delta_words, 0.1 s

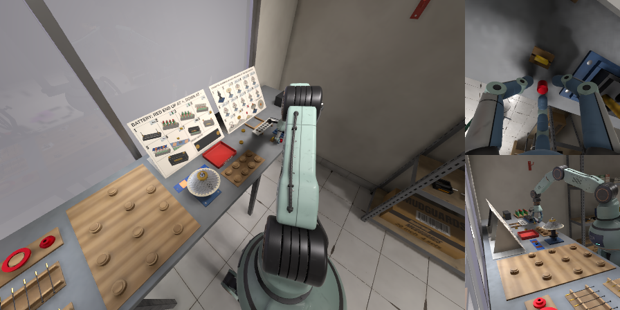R 294 660 717, 0 100 0, 73 0 68, 37, tips 0 -26 147, 23 13 147, -22 14 147. Base. Camera 673, 0 74 67, 100 0 0

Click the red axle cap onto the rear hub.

R right 0 close 2t500503500i498499500m502499500 B500500500
